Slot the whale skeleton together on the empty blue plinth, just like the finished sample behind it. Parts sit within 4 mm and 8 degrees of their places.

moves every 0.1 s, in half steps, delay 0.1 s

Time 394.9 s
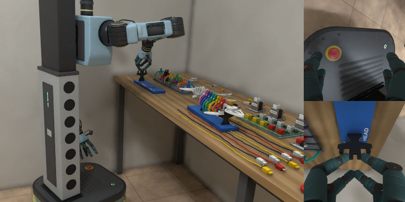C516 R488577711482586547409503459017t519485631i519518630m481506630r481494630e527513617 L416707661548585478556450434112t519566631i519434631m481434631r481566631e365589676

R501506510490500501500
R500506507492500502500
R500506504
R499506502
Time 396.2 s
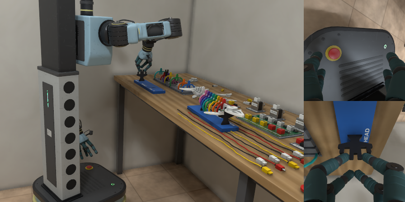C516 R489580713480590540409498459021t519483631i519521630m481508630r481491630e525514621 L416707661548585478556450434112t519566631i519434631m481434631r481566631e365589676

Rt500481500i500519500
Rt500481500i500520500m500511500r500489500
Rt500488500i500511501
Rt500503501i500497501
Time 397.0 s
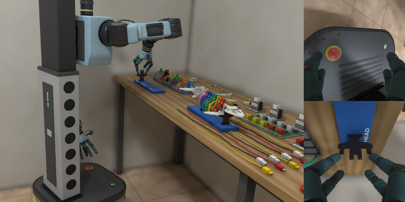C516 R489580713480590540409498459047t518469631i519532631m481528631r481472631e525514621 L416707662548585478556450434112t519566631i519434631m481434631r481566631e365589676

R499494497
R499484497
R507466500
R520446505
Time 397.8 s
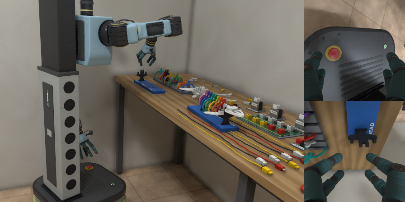C516 R497570716480590540409498459041t518471631i519529631m481528631r481472631e525513621 L416707661548585478556450434112t519566631i519434631m481434631r481566631e365589676

R617498537
R614500535
R604506532502502497500
R586514528
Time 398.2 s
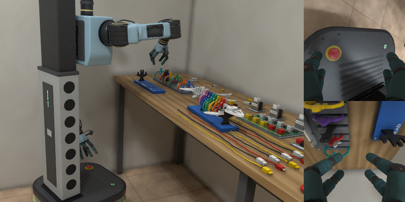C516 R515569722481590540409498459041t518471631i519529631m481528631r481472631e524516624 L416707662548585478556450434112t519566631i519434631m481434631r481566631e365589676

R559524519
R532526509
R511522502
hold
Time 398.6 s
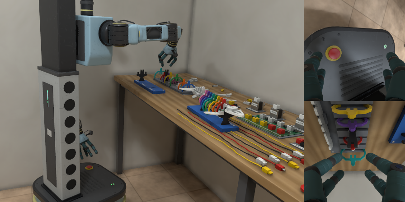C516 R528573726481590540408499460041t518471631i519529631m481528631r481472631e521520629 L416707662548585478556450434112t519566631i519434631m481434631r481566631e365589676

R498504499
hold
hold
hold
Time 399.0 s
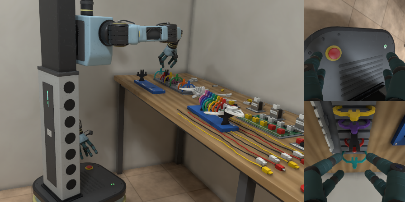C516 R528574726482590540408500460041t518471631i519529631m481528631r481472631e521520629 L416707661548585478556450434112t519566631i519434631m481434631r481566631e365589676

R498510499t500505500i500495500m500495500r500505500
R498522499498500499500
R498532499t500505500i500495500r500505500
R498532499t500505500i500495500m500495500r500505500
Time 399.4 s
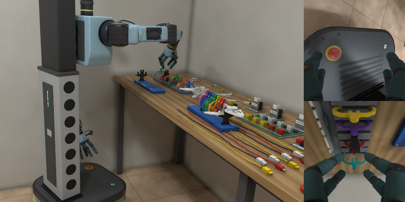C516 R528576726482590540408500460034t518475631i519525631m481525631r481475631e521521629 L416707661548585478556450434112t519566631i519434631m481434631r481566631e365589676

R499522497t500505500i500495500m500495500r500505500
Rt500505500i500495500m500495500r500505500
Rt500505500i500495500m500495500r500505500
Rt500505500i500495500m500495500r500505500
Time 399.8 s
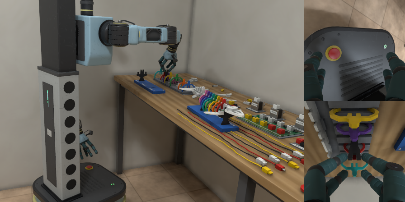C516 R528580726482590540408500460022t518482631i519519631m481519631r481481631e520523630 L416707662548585478556450434112t519566631i519434631m481434631r481566631e365589676

Rt500505500i500495500m500495500r500505500
Rt500500499i500501500m500495500r500505500
Rt500500499m500495500r500505500
Ri500500499m500495500r500505500
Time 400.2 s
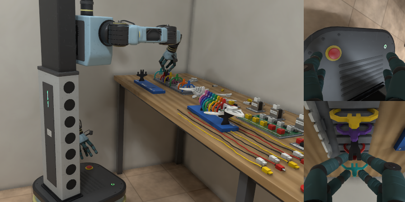C516 R528580726482590540408500460021t518483631i519519631m481513631r481486631e520523630 L416707662548585478556450434112t519566631i519434631m481434631r481566631e365589676

Rm500495500r500505500
Ri500499500m500495500r500505500
Rm500495500r500505500
Rt500499500m500495500r500505500
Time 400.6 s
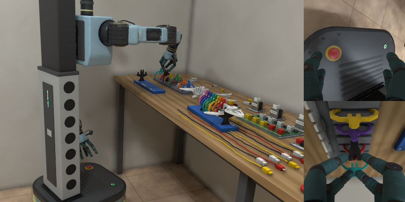C516 R528580726482590540408500460021t518483631i519520631m481509631r481491631e520523630 L416707662548585478556450434112t519566631i519434631m481434631r481566631e365589676

Rt500501500i500497499m500498499r500502499
Rt500506498i500490497m500493496r500507496
Rt500511496i500484494m500486492r500514492
Rt500511496i500483494m500485492r500515492
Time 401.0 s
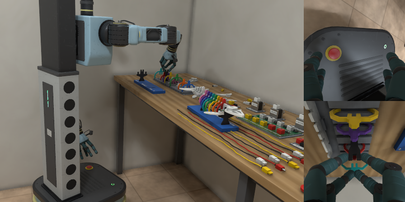C516 R528580726482590540408500460018t518484630i519518631m481506630r481494630e520523630 L416707662548585478556450434112t519566631i519434631m481434631r481566631e365589676

hold
R498496499
R498488499
R498472499
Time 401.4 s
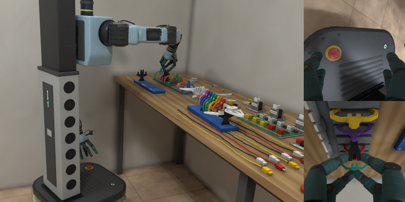C516 R528580726482590540408500460017t518484630i519517631m481505630r481494630e520523630 L416707662548585478556450434112t519566631i519434631m481434631r481566631e365589676

R499448497503500499500
R499422495504500500500
R493402480508500502500e519448467
R487400460510500503500e531448440
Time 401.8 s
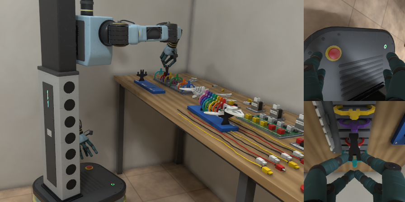C516 R527571726483589541408501460017t518484630i519517631m481505630r481494630e521520629 L416707662548585478556450434112t519566631i519434631m481434631r481566631e365589676

R478430427512502503500
R470468398514500504500
R464502381516500505500
R461518374518500506500
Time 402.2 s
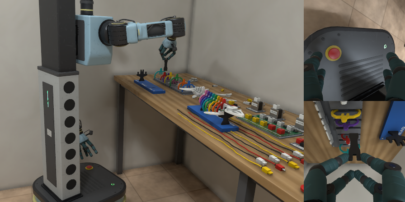C516 R524560714482586548408503461017t518484630i519517631m481505630r481494630e528512614 L416707661548585478556450434112t519566631i519434631m481434631r481566631e365588675

R459526373518500506500
R459528373518498506500
R457528372516498507500
R458528375515498506500
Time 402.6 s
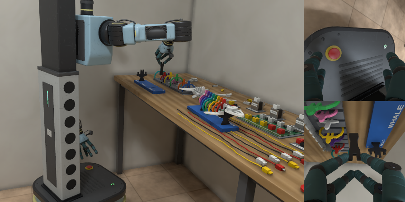C516 R517564690480579558408505462017t518484630i519517631m481505630r481494630e533516582 L416707661548585478556450434112t519566631i519434631m481434631r481566631e365588675

R459528378513500505500
R460530383511498504500
R465534398510498503500
R473536421
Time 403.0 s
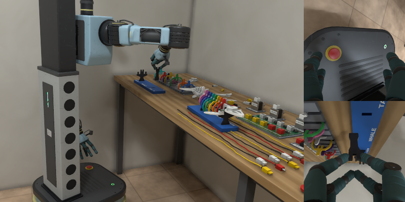C516 R510569670478573565408506462017t518484630i519517631m481505630r481494630e526521559 L416707661548585478556450434112t519566631i519434631m481434631r481566631e365588675

R482534452503500502500
R490530478
R495520492
hold
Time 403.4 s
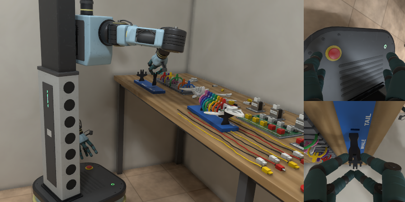C516 R508574664478572566407506462017t518484630i519517631m481505630r481494630e523523553 L416707661548585478556450434112t519566631i519434631m481434631r481566631e365588675

hold
hold
R498498499500498500500
R499502502499496502500
R501508503498494503500
